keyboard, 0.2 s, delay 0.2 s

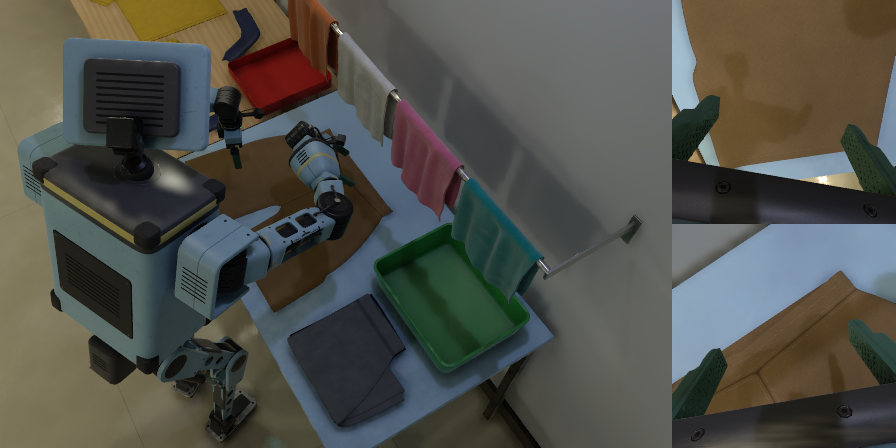R 26 1604 1253, 63 77 8, 13 -1 -99, 110. L -314 1604 1322, 0 100 -1, 12 -1 -99, 110. Base. Camera 1730, 0 84 55, 100 1 0

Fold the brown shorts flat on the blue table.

B 24 -3 3.7
